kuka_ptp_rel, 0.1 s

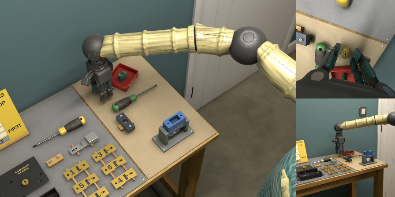R joints 97 -19 72 51 -72 -79 -43, 760 405 48, 0 -1 -100, 94 35 0, 40. Torso joints 611. Camera -180 530 1262, 57 -18 -80, -31 -95 0

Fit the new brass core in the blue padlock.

PTP_REL {A1 -0.07, A2 -0.03, A3 -0.07, A4 -0.03, A5 0.00, A6 0.07, A7 -0.01}
